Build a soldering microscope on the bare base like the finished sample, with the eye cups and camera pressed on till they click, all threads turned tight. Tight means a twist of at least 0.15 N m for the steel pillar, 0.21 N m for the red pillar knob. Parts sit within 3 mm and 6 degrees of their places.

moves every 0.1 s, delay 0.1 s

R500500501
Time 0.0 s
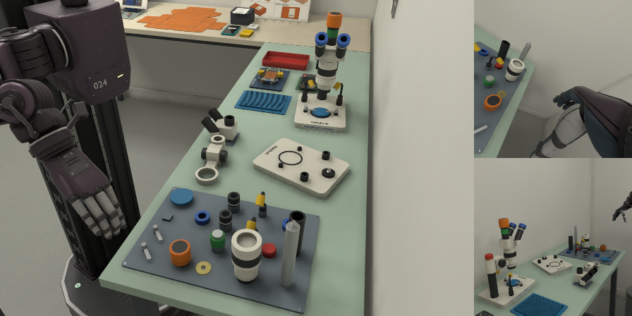C536 R444609358500600500581500441080t513490603i518589604m503590605r489590602l476588586e358573372

hold
Ri501500500r500491501l500498501
R501499501m501500500r500464495l502480506
Ri502500500m502500500r502446473l505455497
Rr502457456l506448473
Rr502480463l503468461
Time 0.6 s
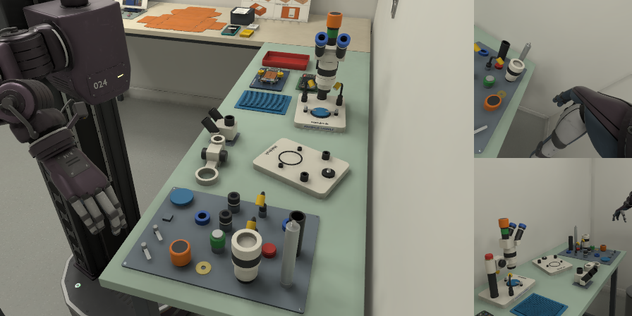C536 R444609358500600500581500441080t513490603i519589604m504590605r489553596l478566591e358573372

Rl502489470
Rl500500486
Rr500500495l501500495
R500497501r500500498l501500498
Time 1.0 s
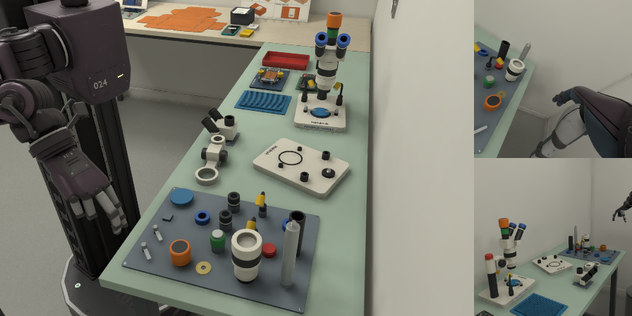C536 R444609358500600500581500441080t513489603i520589604m505590605r491533559l482532553e358573372

R500490501r500500498l500500499e499491500
R500482501r500500499e499481500
R500478501e499476500
R500480502e499479500
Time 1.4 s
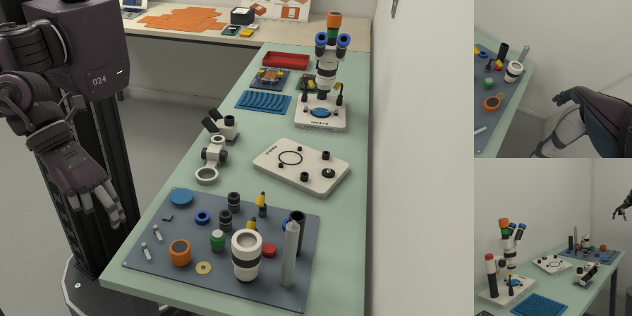C536 R444605358500600500581500441080t513489603i520589604m505590605r491533557l482532551e358569372

R501485501e498485501
R501493501
hold
hold
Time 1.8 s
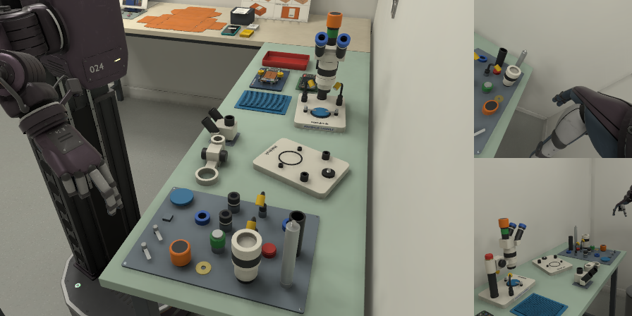C536 R444598358500600500581500441080t513489603i520589604m505590605r491533556l482532551e358562372

hold
hold
B498504505
B492514518
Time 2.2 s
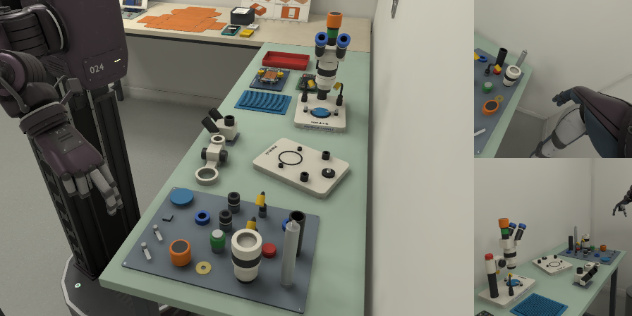C536 R444598358500600500581500441080t513489603i520589604m505590605r491533556l482532551e358562372

B484526534
B477537549
B473545559
B470549564
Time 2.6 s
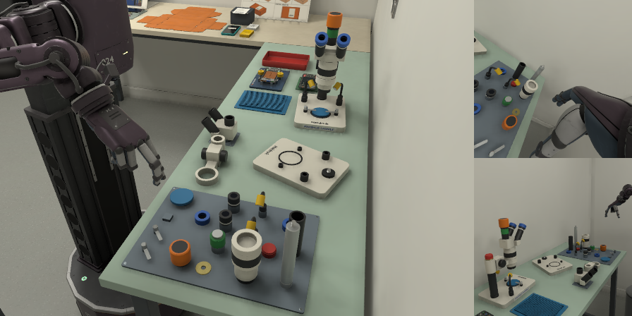C536 R460598379500600500587500451080t513489603i520589604m505590605r491533556l482532551e370562381

B470548564
B474542557
B479535547
B485524532
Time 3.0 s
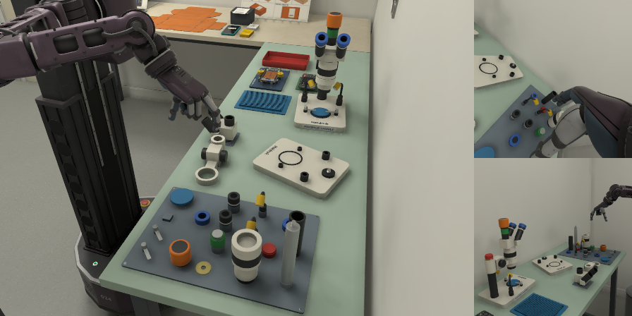C536 R480598417500600500595500467080t513489603i520589604m505590605r491533556l482532551e391562402

B493511515
hold
hold
hold
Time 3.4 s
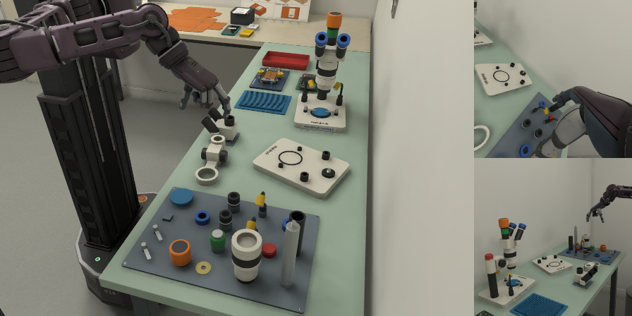C536 R483598425500600500596500471080t513489603i520589604m505590605r491533556l482532551e397562410

hold
hold
hold
hold
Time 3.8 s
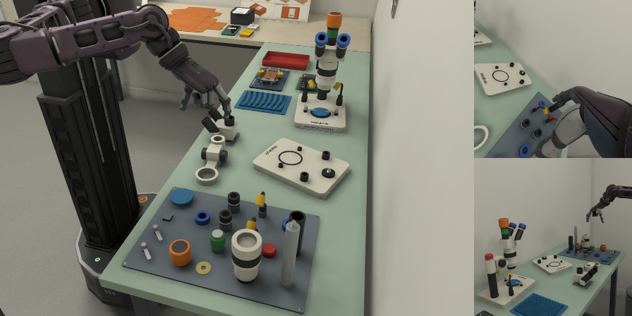C536 R483598425500600500596500471080t513489603i520589604m505590605r491533556l482532551e397562409

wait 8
R500499502
hold
hold
hold
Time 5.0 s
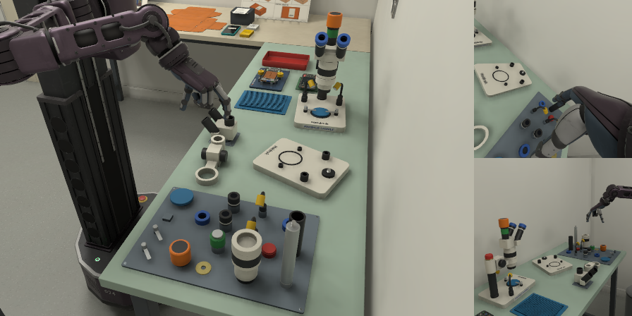C536 R483598425500600500596500471080t513489603i520589604m505590605r491533556l482532551e397562410

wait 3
R497506502500498500500t500505501i500495501m500495500
R494514502500496500500
R489525502500493500500m500495500
R486534502500491500500t500506501i500498500m500499500r500500499l501501499
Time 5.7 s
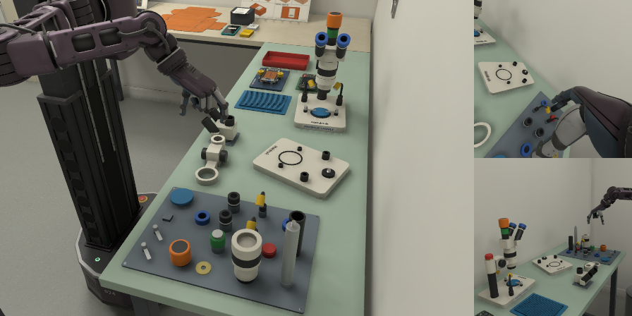C536 R481602426500600500597500475078t513494604i520584605m505585605r491533556l482532551e395563410

R483541501500490500500t500501500i500499500m500499500
R482545501500490500500
R482547501500491500500i500501500
R483546502500492500500
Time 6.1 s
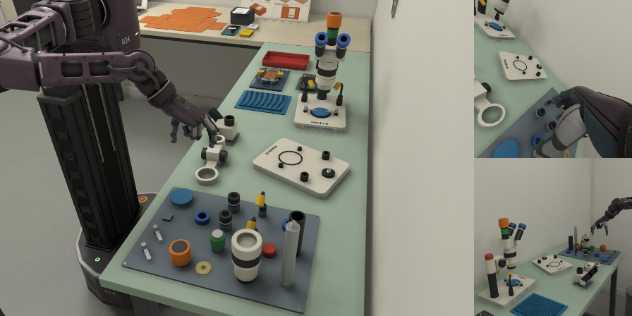C536 R474620426500600500599500490075t513496604i520583605m505584605r492533555l482533550e387567410

R484543501500494500500
R486540501499496500500
R489534502
R491526502
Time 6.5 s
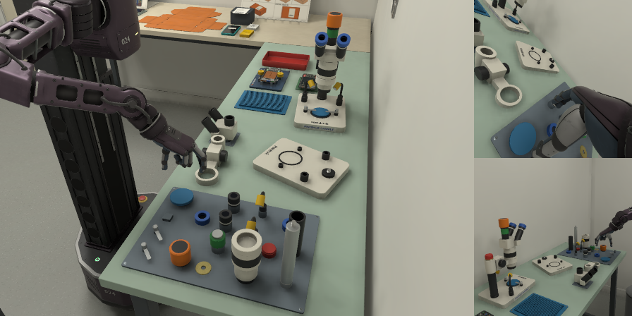C536 R467639426500600500600500498076t513495604i520584605m505584605r492533555l482533550e384569411

R494517501
R497510501
R499505501
hold
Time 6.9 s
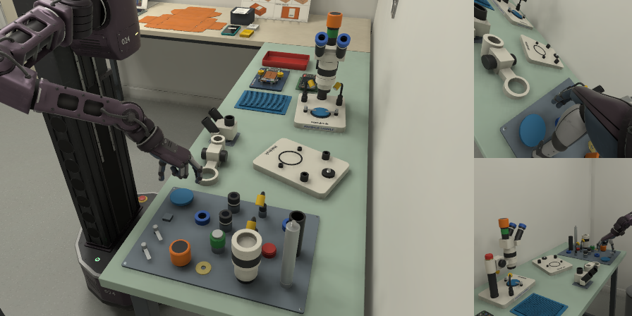C536 R465645426500600500600500497076t513495604i520584605m505584605r492533555l482533550e385570411

hold
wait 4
R501504501
R501508501
R501515501
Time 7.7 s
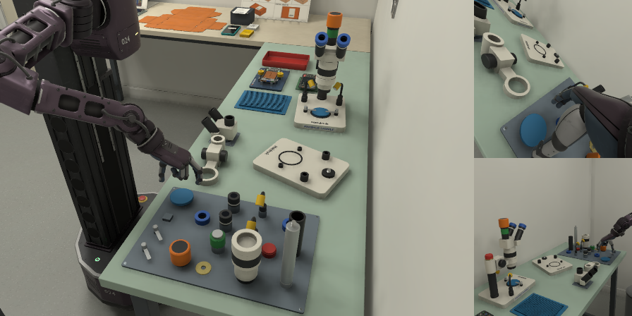C536 R465647426500600500600500497076t513495604i520584605m505584605r492533555l482533550e385570411

R500520501501501500500
R501522502
R500521501
R500517501
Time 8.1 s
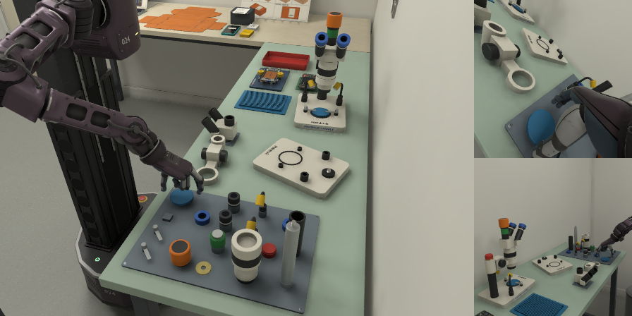C536 R466655426500600501600500497076t513495604i520584605m505584605r492533555l482533550e389573410

R500511501
hold
R500501501
hold
